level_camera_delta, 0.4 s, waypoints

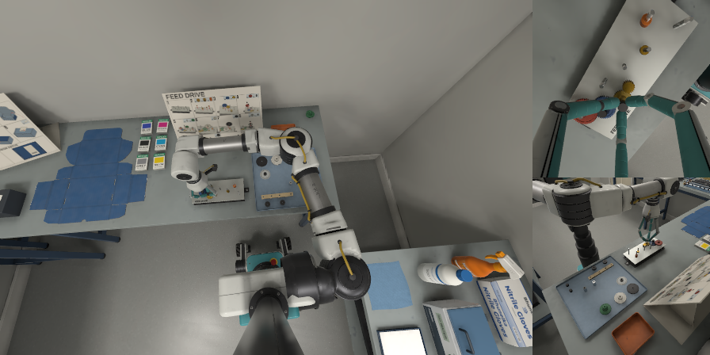R -260 919 279, 0 100 0, 13 0 -99, 10, tips 0 -9 199, 11 7 199, -11 6 199. Base. Camera 1790, 0 93 36, 100 0 0

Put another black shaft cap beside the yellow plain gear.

R499511501500500500490t500506498i489495496m511495497 B500499500
